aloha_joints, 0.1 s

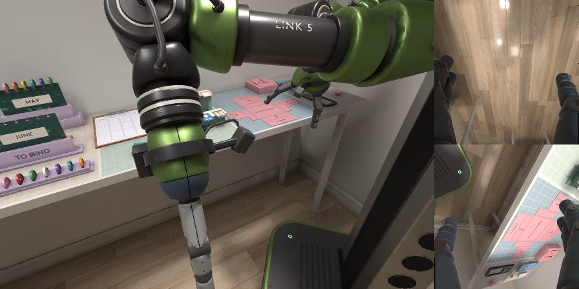R joints -54 -18 110 14 -108 75, 239 -59 923, 30 -29 -91, 91 -19 36, 126, tips 0 -75 146, 12 74 147, -12 74 146. L joints 23 -7 104 -40 -104 -84, 346 410 954, 0 0 -100, -60 80 0, 126, tips 0 75 145, 12 -74 147, -12 -74 147. Torso joints 806. Base. Camera 248 569 1199, 28 -79 -55, -95 -32 -3
[0.402, -0.127, 1.823, -0.704, -1.818, -1.465, 1.00, 0.000, 0.075, 0.145, 0.012, -0.074, 0.147, -0.012, -0.074, 0.147, -0.940, -0.313, 1.912, 0.241, -1.893, 1.304, 1.00, 0.000, -0.075, 0.146, 0.012, 0.074, 0.147, -0.012, 0.074, 0.146, 0.806, 0.000, 0.000, 0.000]

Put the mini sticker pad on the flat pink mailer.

[0.400, -0.128, 1.813, -0.702, -1.810, -1.457, 1.00, 0.000, 0.075, 0.145, 0.012, -0.074, 0.147, -0.012, -0.074, 0.147, -0.939, -0.311, 1.897, 0.240, -1.880, 1.299, 1.00, 0.000, -0.075, 0.146, 0.012, 0.074, 0.147, -0.012, 0.074, 0.146, 0.781, 0.000, 0.000, 0.000]
